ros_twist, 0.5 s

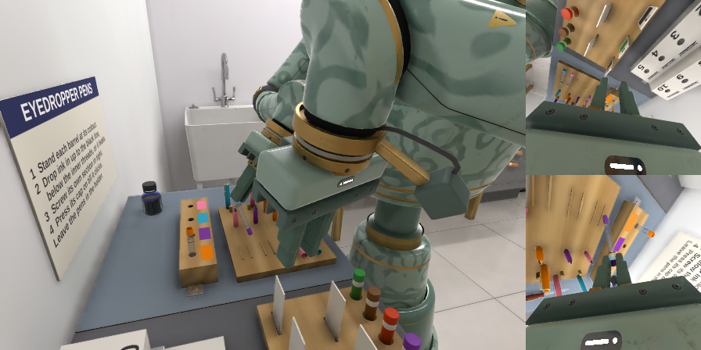R 372 1 115, 58 2 -82, 62 63 46, 11. L 353 262 177, 8 -25 -96, 94 34 -1, 22. Base. Camera 451 496 367, -23 -89 -39, -97 25 0

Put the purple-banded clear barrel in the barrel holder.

right_twist: {linear: {x: 0.128, y: 0.007, z: 0.035}, angular: {x: -1.11, y: -0.56, z: 0.36}}
right_gripper: {position: 0.000}
left_twist: {linear: {x: 0.000, y: 0.000, z: 0.000}, angular: {x: 0.00, y: 0.00, z: 0.00}}
left_gripper: {position: 0.022}
cmd_vel: {linear: {x: 0.000, y: 0.000}, angular: {z: 0.000}}
